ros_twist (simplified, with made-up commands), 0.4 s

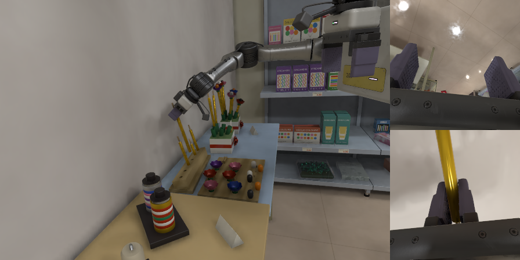R 744 -149 287, 71 -19 -67, 21 98 -6, 13. L 342 327 466, 0 0 -100, 0 -100 0, 94. Base. Camera 644 832 525, 2 -95 -30, -100 1 -9

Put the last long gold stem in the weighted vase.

right_twist: {linear: {x: -0.143, y: -0.229, z: 0.041}, angular: {x: -0.21, y: -0.09, z: 0.04}}
right_gripper: {position: 0.011}
left_twist: {linear: {x: 0.000, y: 0.000, z: 0.000}, angular: {x: 0.00, y: 0.00, z: 0.00}}
left_gripper: {position: 0.094}
cmd_vel: {linear: {x: 0.000, y: 0.000}, angular: {z: 0.000}}
